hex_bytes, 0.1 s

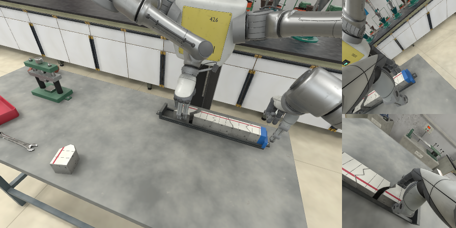R 90 467 565, 4 99 10, -37 11 -92, 43, tips 14 21 134, 26 80 136, 8 80 135, -11 47 60. L 353 385 402, 0 100 0, -33 0 -94, 69, tips 12 -8 134, 25 -94 135, 7 -94 135, -11 -44 71. Base. Camera 520, 5 65 76, 100 -7 0

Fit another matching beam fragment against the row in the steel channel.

8078038107B5808801B9680080080080080080080080080080080080080080080080080080054C800800800800800800800800800800800800800800800
